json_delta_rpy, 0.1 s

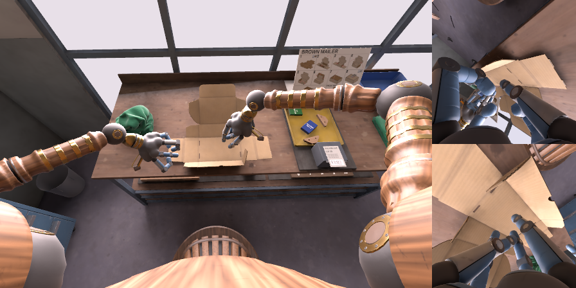R 621 -96 96, -1 28 -96, -1 96 28, 0, tips 0 27 161, 32 5 190, -1 35 190, -32 3 190. L 531 181 113, 6 -67 -74, -6 74 -67, 15, tips 0 0 179, 34 0 132, 0 -34 132, -34 0 132. Base. Head -2 59. Camera 104 2 909, 52 -2 -86, -3 -100 0

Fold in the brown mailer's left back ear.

{"right": {"position": {"x": -0.2, "y": 0.5, "z": -16.8}, "rotation": {"roll": -0.3, "pitch": -0.3, "yaw": 0.0}, "middle": {"middle_x": 0.0, "middle_y": 2.3, "middle_z": 0.5}}, "left": {"position": {"x": -0.3, "y": -0.1, "z": -0.3}, "rotation": {"roll": -0.3, "pitch": 0.0, "yaw": 0.1}}}
